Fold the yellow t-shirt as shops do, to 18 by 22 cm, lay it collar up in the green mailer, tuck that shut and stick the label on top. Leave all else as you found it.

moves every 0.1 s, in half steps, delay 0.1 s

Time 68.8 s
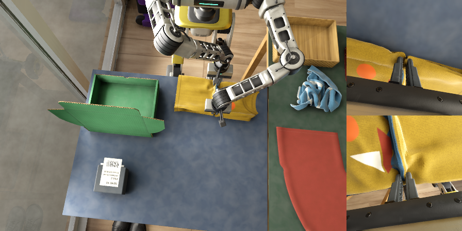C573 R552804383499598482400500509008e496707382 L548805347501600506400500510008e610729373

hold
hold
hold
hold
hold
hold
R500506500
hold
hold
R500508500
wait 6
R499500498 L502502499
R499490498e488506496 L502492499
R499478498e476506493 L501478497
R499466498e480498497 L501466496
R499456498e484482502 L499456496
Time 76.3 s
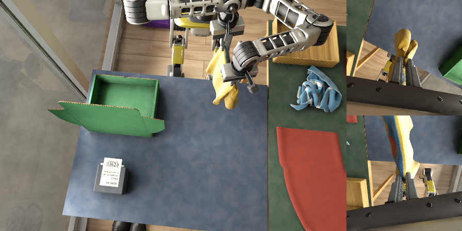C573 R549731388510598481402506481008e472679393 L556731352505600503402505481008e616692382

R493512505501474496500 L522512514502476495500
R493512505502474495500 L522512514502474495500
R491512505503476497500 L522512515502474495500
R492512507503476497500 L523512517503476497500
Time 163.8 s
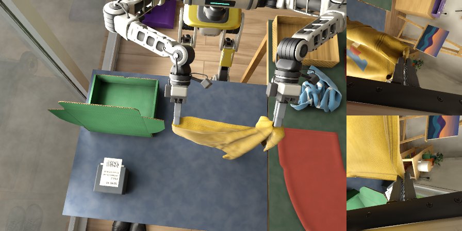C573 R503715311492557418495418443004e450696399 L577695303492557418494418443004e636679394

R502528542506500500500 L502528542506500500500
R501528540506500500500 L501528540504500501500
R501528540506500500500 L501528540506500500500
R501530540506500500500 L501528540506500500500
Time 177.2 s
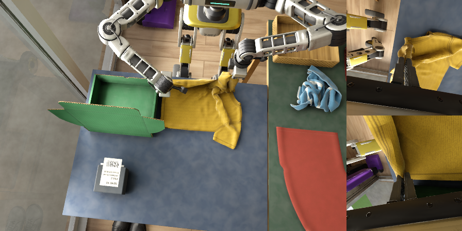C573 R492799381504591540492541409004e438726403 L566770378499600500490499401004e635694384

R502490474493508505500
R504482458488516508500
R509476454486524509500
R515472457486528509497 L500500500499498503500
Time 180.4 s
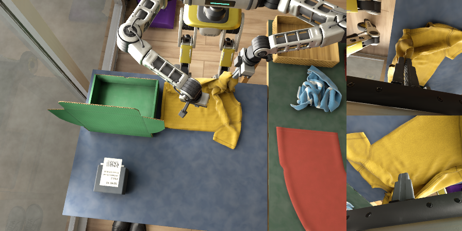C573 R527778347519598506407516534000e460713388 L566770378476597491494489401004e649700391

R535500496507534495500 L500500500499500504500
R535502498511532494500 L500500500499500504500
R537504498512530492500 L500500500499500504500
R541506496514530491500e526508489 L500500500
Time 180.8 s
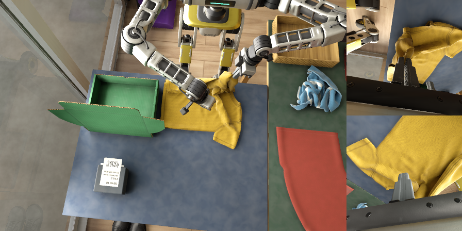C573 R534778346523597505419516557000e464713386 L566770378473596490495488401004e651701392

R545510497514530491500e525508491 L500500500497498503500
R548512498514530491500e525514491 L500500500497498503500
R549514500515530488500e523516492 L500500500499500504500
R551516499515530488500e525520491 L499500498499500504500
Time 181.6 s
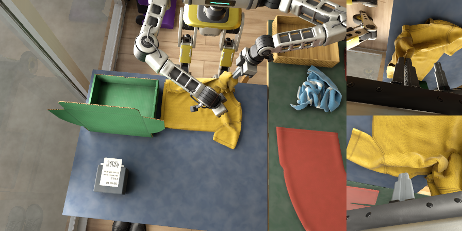C573 R554784346540591511455509589000e475720382 L566770377468594487496485401004e654703394

R547522502514530491500 L500498500499498503500
R544528506514530491500 L499500498497498503500
R541534515512526492500 L500500500
R540540524513522493500 L500500500501500502500
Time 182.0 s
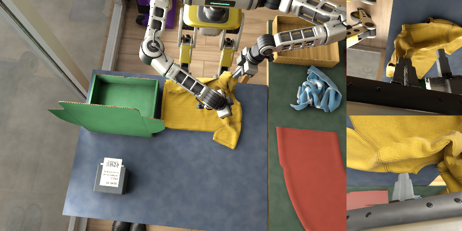C573 R564789346549587510476502597000e480725381 L566770378466593486497484401004e655704395

R537542534513516495500
R532542536511514496500
R524536532508512497500e507512502
R516526522503508497500e506504500
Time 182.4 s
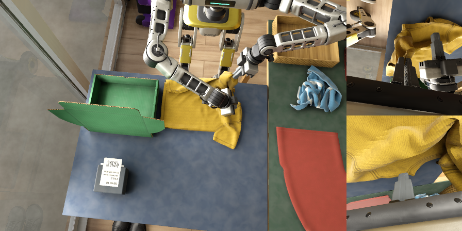C573 R572798352553584511490493599000e483731381 L566770378465593486497484401004e655704396

R508514512e502502499
hold
hold
hold
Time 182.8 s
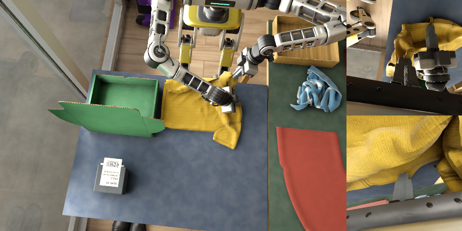C573 R574802356555583511493492599000e484731381 L566770378465593486497484401004e655704396

hold
hold
R498506501
R497514503
R495518504
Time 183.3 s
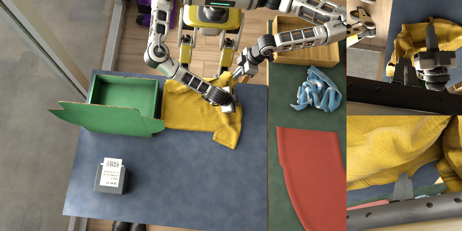C573 R574802356555583511493492599000e483732381 L566770378465593486497484401004e655704396

R497518503
R499514503
R499514503
hold
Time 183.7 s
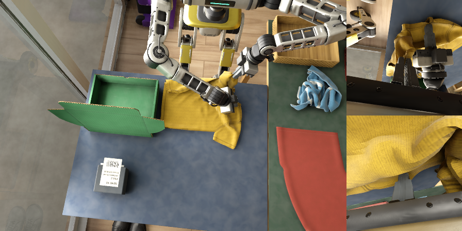C573 R573804356556583510493492599000e483733381 L566770378465593486497484401004e655704396

hold
R499512503
R499512503503500503500
R503510501
R506510500
R512510498
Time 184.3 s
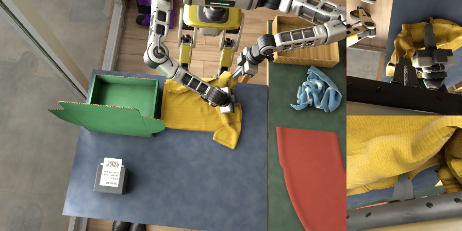C573 R573804356555583511493492599000e483733381 L566770378465593486497484401004e655704396

R518510496
R521510495
R523510494
R525510491
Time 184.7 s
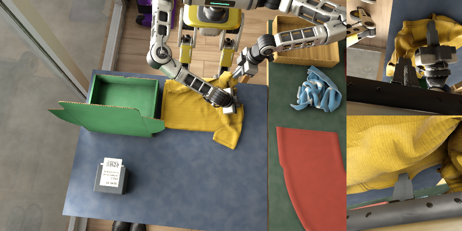C573 R576804355555583511493491599000e487734381 L566770378465593486497484401004e655704396

R526510491
R526510491
R527510493
R527510493
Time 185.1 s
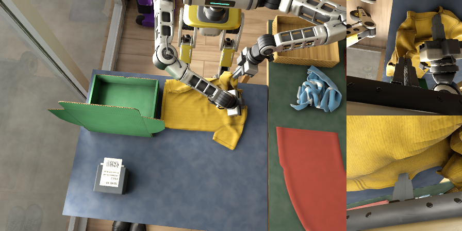C573 R581804353555583511493491599000e492736381 L566770378465593486497484401004e655704396

R527510493
R525508493
R525508493
R523508494
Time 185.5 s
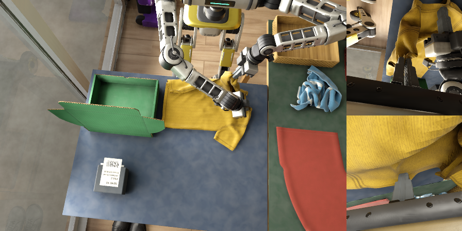C573 R586804351555583511493491599000e498737382 L566770378465593486497484401004e655704396

R521508495
R518508496
R514508497
hold
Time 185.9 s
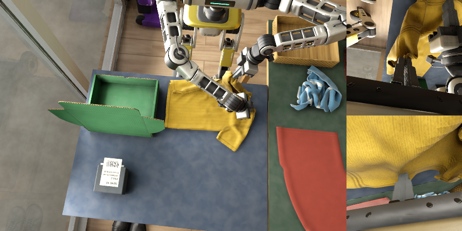C573 R591804350555583511493491599000e504738383 L566770378465593486497484401004e655704396

R504508501
hold
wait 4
L503498503502500499500
L506496506504502499500
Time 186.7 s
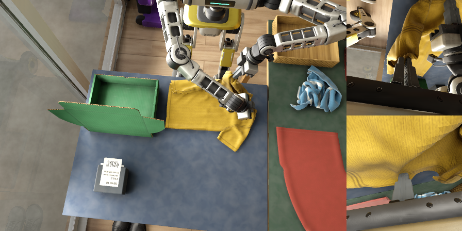C573 R591804349555583511493491599000e505738383 L566770378465593486497484401004e655704396

L512494509506504500500
L516492509510504499500
L520492514512504498500e516500516
L519494517515504499500e514496516
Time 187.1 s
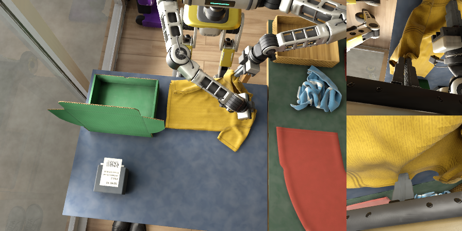C573 R591804349555583511493491599000e505738383 L568769380465593491495489401004e657705398

L520496521515506499500e512502515
L520500521516506498500
L518500521519506500500
L518502521521508499500
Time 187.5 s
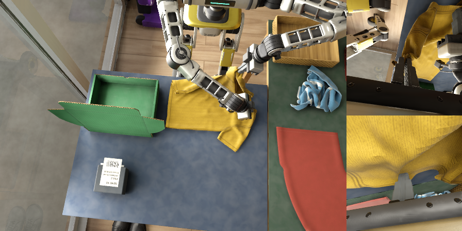C573 R591804349555583511493491599000e505738383 L573768384466594502491499400004e660705401

L515504520518508498500
L513504519516506498500
L511504513512504498500
L509504507508502499500
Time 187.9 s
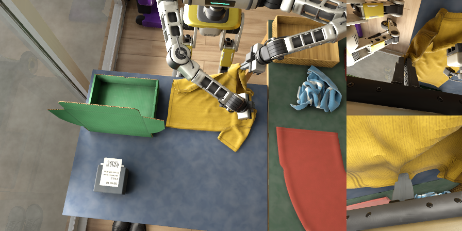C573 R591804349555583511493491599000e505738383 L576768388467593516486512402004e662707402

hold
L501502502502500499500
hold
L500500500
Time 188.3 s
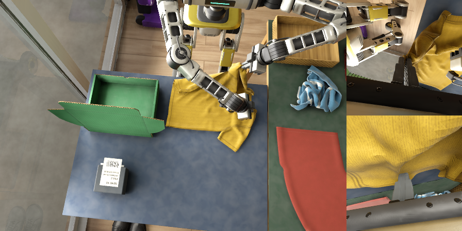C573 R592804349555583511493491599000e505738383 L577769389468593520485516402004e662708402

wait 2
R502508499 L500502500
R503508497 L499506498
R505508496 L497510499
R506508494 L496512499
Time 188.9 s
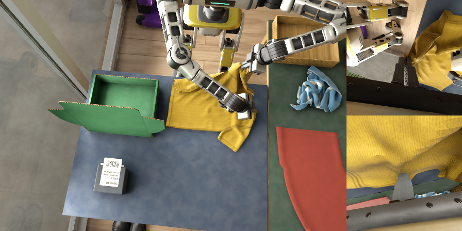C573 R592804349555583511493491599000e505738383 L577769389468593520485516402004e662708402

R509508490 L494514500
R509508490 L494516500501502502500
R509508490 L494516500
R511508488 L496516499
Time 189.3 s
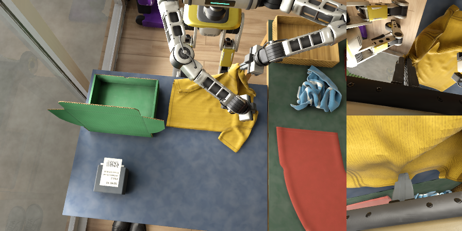C573 R593804347555583511493491599000e508739384 L575772390468593520485516402004e661709400

R510508486 L496516499
R510508486498500501500 L496516499
R509508488 L497516499
R509508488 L499514498
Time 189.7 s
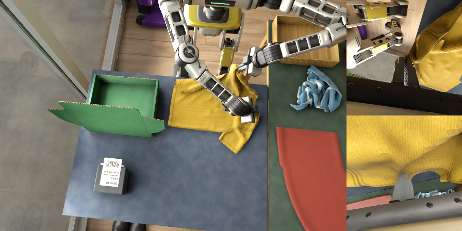C573 R595804345555583511493491599000e514740386 L574776390468592520484516403004e660710399

R507508491 L500510500
R504508494 L500506500
hold
L499502498
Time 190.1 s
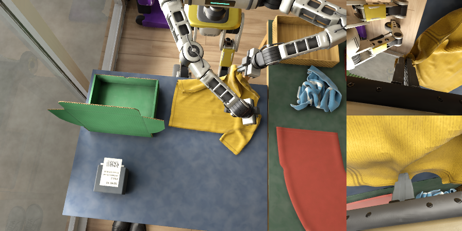C573 R596804343555583511493492599000e518741387 L574778390468592520485516403004e659711398

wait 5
L501500497
hold
hold
hold
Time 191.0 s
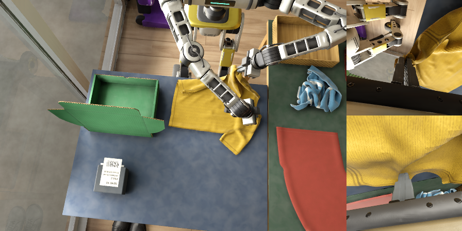C573 R596804343555583511493492599000e518741387 L574778389468592520485516403004e659711398

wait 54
L501504504504500499500
L503508508
L506512511506502500500e500500500
L508514516511504500500
L509518518513504500500
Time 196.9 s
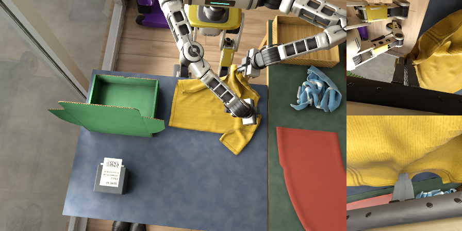C573 R596804343555583511493492599000e518741387 L574779391468592523484519403004e659711398

L508522523512504498500
L510522522512504498500
L509522520514504497500
L509524518513504500500
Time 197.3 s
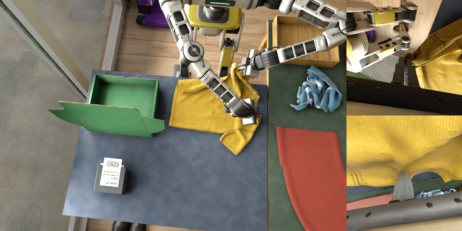C573 R596804343555583511493492599000e518741387 L576783396470590532481527406004e659713397

L507526519511504500500
L509526520510504499500
L509526518510504499500
L510526516508504499500
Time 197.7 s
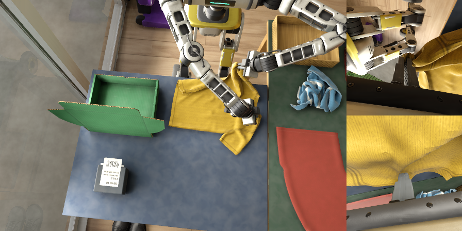C573 R596804343555583511493492599000e518741387 L578789400472587540479535409004e659716396

L510528516508502499500
L508528516508502499500
L507528514508504499500
L507528514508504499500
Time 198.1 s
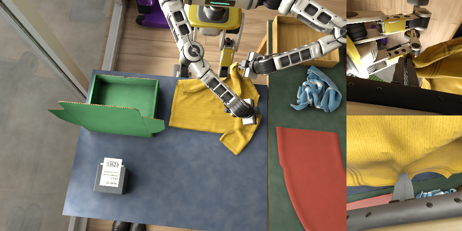C573 R596804343555583511493492599000e518741387 L580794403473585546477541412004e658719395

L507528513508502499500e493510492
L506526511506502500500e493506492
L505524509504502501500
L505518507
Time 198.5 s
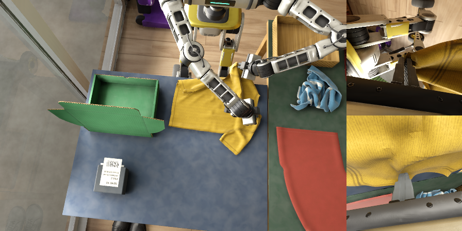C573 R596804343555583511493492599000e518741387 L581800406475582551476546414003e657722394

L502512506502500499500
L501506502502500499500
hold
hold
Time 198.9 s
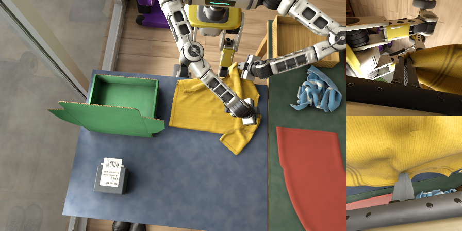C573 R596804343555583511493492599000e518741387 L581803408475581552475547415003e657723393

hold
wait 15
R497498499 L501494496
R493488498499502503500 L500486494
R488472496498502505500 L499476490
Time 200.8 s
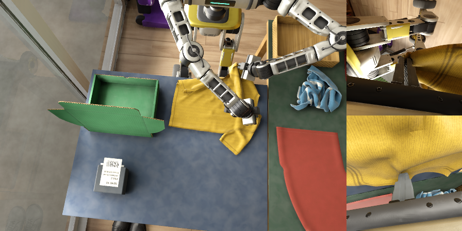C573 R596804343555583511493492599000e518740387 L582802407475581553475547415003e657723393

R480460497498502507510 L499472490500502500500
R467454497497504510507 L500472487499502498500
R456452494496504512506 L499472485499500496500
R449452493496504514500e456444484 L498474488497498497500
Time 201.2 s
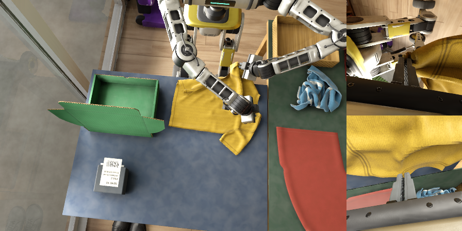C573 R591795342550586507496494600004e510734384 L581796404476582552475547415003e657721394

R445456494496506514505 L498476488497500497500
R440464493498506513500 L498480488497500497500
R436470493499506515503 L497480486498498494500
R436476493497504516500 L497480484498498494500
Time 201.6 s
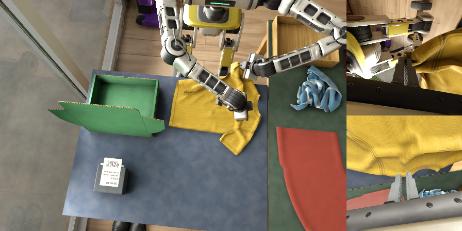C573 R579786340541591503501496600013e500723381 L581791402478584550477545414003e657718394

R438482492496504518503 L497480480495500493500
R435486491497504520500 L497478478495500493500
R433488492497506522503e480464503 L495478474497500492500
R433490492495506521500e478464503 L496478470497500492500
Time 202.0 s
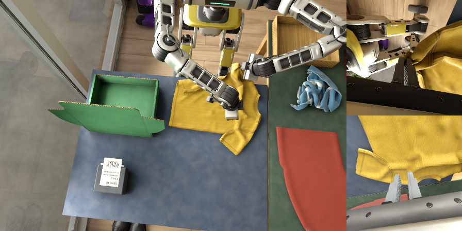C573 R565783339528596499505499600019e493716381 L580787398481586548480544413003e655715392

R433492490495504521503e479468505 L497480467495498491500
R431494490497504522500e481472507 L495484468495498491500
R431494490497506522500 L495488468495500491500
R431498490498504520500 L496494465497500491500e474484481
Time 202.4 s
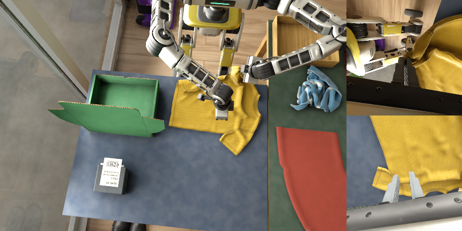C573 R550781337513599495508504600021e488709382 L579783391487588545483543411003e652711390

R432502492500502519505 L496500463499500490500e472484480
R433506492501500521500 L495504461499500490500
R433510492501500521500 L495506461499500490500
R433514492502500518500 L494508460499500490500
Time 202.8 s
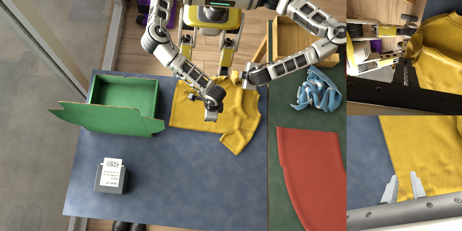C573 R536781335498600495509505599026e484706382 L578783383493590543486542410003e646709385

R433516492502500518504 L494510460499500490500
R433520492502500518500e494498500 L494512458499500490500
R435520491502500518500 L496516457499500490500
R437522490502500518500 L495522455498500488500
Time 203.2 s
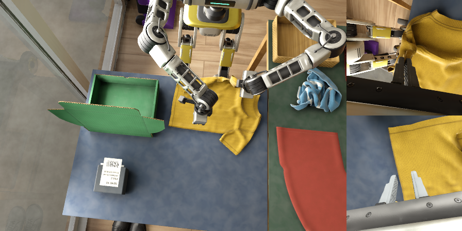C573 R522785333485599496508505600030e482706383 L577785374500590543489543410003e639709381

R436528493504500518500 L495530455498500488500
R439532494503500516500 L492534454498500488500
R443534495505502513500 L494538458498500488500
R453534498504502511500 L495538461499500490500
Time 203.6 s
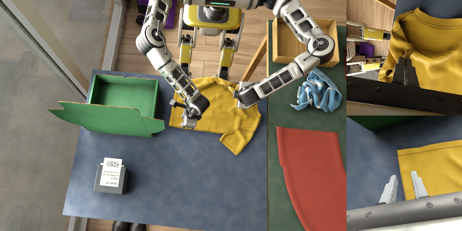C573 R508791332473596499508503600030e480709382 L576791364508590542493543410003e630712376

R461534499505502509500e492534496 L495534468499500492500
R472528499505500507500e494534496 L496528476498500494500
R480522498504500505500e499522498 L498520484499500496500
R491510499 L499512492
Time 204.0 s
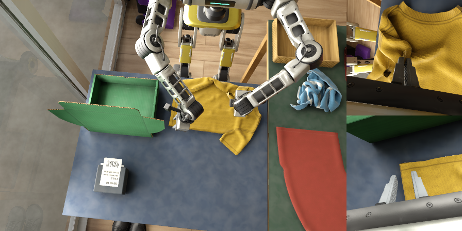C573 R501798331468595503509500600030e478715382 L575798358513590541495542410003e622717373

hold
hold
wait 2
L501502502499498498517
R500500500499500498500 L501504502497498499521
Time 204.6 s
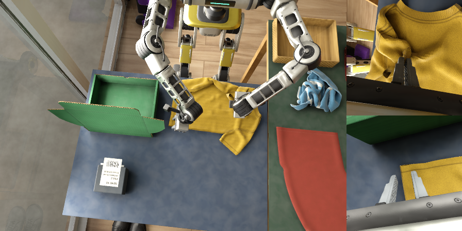C573 R500798331467594503509500600030e479716382 L575799358513590541495542409003e620718372

L499494490497500503500
L498480471494500506503
R500500500 L497468456490496508500
L497464450486492509500
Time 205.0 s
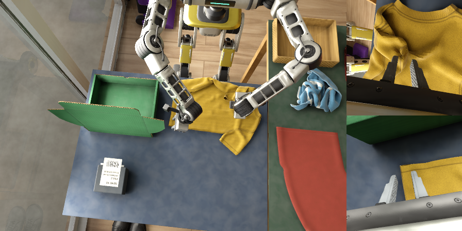C573 R500798331468595503509500600030e478716382 L575797355511591539495540408027e621717372

L497462448486492509500
R498502501502502499500 L498462446486490507504e506478506
R497502499 L500468445484488508500e503480503
R497502499 L500474445484488508500
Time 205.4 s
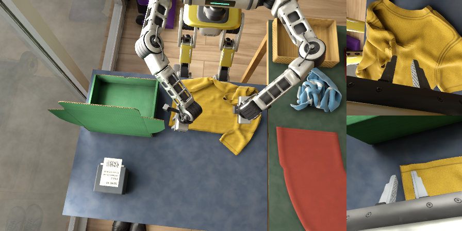C573 R500798331468595503510500600030e478716382 L574789344503595530499530405031e623713373

R499502498 L500486445484486510500
R497502499502500499500 L497496444486484509500
R497502499 L498504441486480509500
L498508439486478509500
